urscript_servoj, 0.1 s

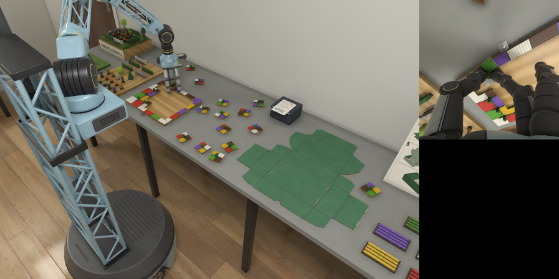R joints -56 59 -48 109 65 45 91, 644 214 63, 0 0 -100, -52 -85 0, 9, tips 0 -18 176, 30 102 173, 0 14 178, -30 96 175. Torso joints 578. Base. Camera -286 -1078 999, 51 54 -66, 71 -70 -2
servoj([-0.9843, 1.0234, -0.8443, 1.9084, 1.1288, 0.7833, 1.5919])
rq_move(240)
set_thumb([0.000, -0.018, 0.176])
set_index([0.030, 0.102, 0.173])
set_middle([0.000, 0.014, 0.178])
set_ring([-0.030, 0.096, 0.175])
set_torso([0.578])
set_base([0.000, 0.000, 0.0000])

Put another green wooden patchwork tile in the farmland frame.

servoj([-1.0780, 1.0280, -0.8590, 1.9349, 1.1485, 0.7901, 1.8041])
rq_move(255)
set_thumb([0.000, -0.011, 0.173])
set_index([0.030, 0.100, 0.174])
set_middle([0.000, 0.002, 0.173])
set_ring([-0.030, 0.094, 0.177])
set_base([0.000, 0.000, 0.0003])
